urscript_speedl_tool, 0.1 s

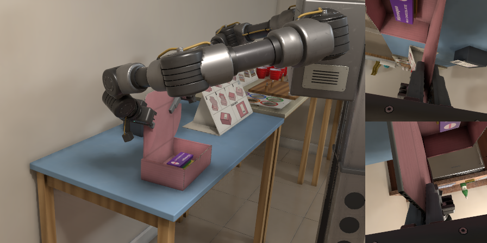R -24 433 1382, -36 53 -77, 90 -2 -43, 3. L -87 444 1242, 37 58 73, -90 2 44, 8. Base. Camera 629, 2 33 95, 100 -5 0

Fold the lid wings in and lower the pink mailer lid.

speedl(in_tool([0.000, 0.000, 0.000, 0.00, 0.00, 0.00]), a=5) # right
rq_move(212) # right
speedl(in_tool([0.000, 0.000, 0.000, 0.00, 0.00, 0.00]), a=5) # left
rq_move(255) # left
set_base([0.000, 0.000, 0.00])
